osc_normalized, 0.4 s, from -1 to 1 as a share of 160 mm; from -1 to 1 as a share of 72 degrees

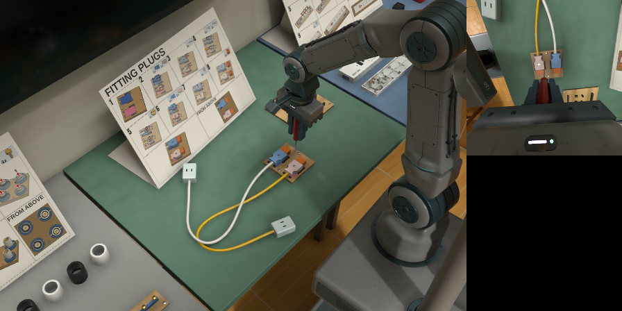R 408 -28 892, 0 -1 -100, 100 -9 0, 20. Base. Camera -127 784 1932, 44 -48 -76, -75 -66 -2

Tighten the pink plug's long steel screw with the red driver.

[-0.065, 0.093, -0.042, 0.004, -0.003, 0.118, 0.73, 0.000, 0.000, 0.000]
